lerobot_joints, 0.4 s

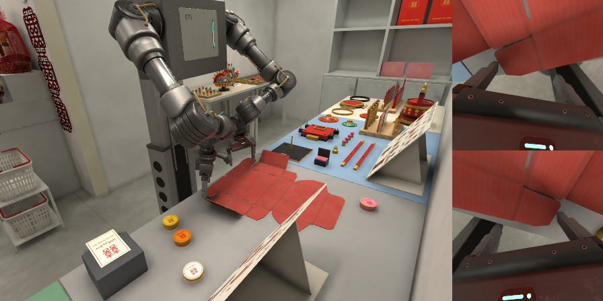R joints 48 14 -113 107 -80 -45 160, 224 -155 22, -4 -14 -99, 52 -85 10, 110. L joints 50 8 -116 104 -79 -43 159, 233 122 23, -3 14 -99, -57 -81 -10, 110. Torso joints 931. Base. Camera 771 -800 577, -51 75 -43, 84 55 -4
{"right_j1.pos": 48.0, "right_j2.pos": 13.8, "right_j3.pos": -113.5, "right_j4.pos": 106.8, "right_j5.pos": -80.3, "right_j6.pos": -45.3, "right_j7.pos": 159.5, "right_grip.pos": 100, "left_j1.pos": 50.0, "left_j2.pos": 8.0, "left_j3.pos": -115.7, "left_j4.pos": 103.5, "left_j5.pos": -79.4, "left_j6.pos": -42.7, "left_j7.pos": 158.6, "left_grip.pos": 100, "t1.pos": 931.3, "forward.pos": 0.0, "left.pos": 0.0, "turn_left.pos": 0.0}

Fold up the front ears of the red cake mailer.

{"right_j1.pos": 47.4, "right_j2.pos": 28.8, "right_j3.pos": -107.4, "right_j4.pos": 120.1, "right_j5.pos": -61.0, "right_j6.pos": -48.2, "right_j7.pos": 137.6, "right_grip.pos": 100, "left_j1.pos": 50.8, "left_j2.pos": 22.0, "left_j3.pos": -110.5, "left_j4.pos": 117.3, "left_j5.pos": -61.4, "left_j6.pos": -46.1, "left_j7.pos": 139.9, "left_grip.pos": 100, "t1.pos": 931.3, "forward.pos": 0.0, "left.pos": 0.0, "turn_left.pos": 0.0}
